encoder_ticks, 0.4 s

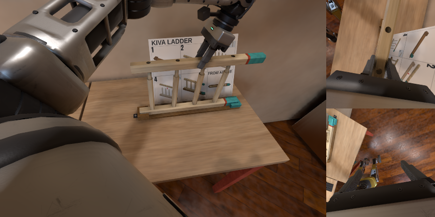R joints -11 138 38 89 -41 106 -153, 358 -298 526, 0 0 -100, 0 -100 0, 110. L joints 104 23 -111 59 -74 106 -10, 520 235 266, -28 25 -93, 67 74 0, 31. Torso joints 466. Base. Head 40 50. Camera 99 50 534, 49 41 -77, 64 -77 0
1922,3617,2484,3056,1577,3253,313,110,3236,2308,783,2715,1203,3250,1935,31,466,0,0,2048,2502,2616

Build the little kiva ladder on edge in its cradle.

1922,3617,2484,3057,1577,3253,313,110,3205,2310,778,2721,1190,3218,1942,0,466,0,0,2048,2501,2615
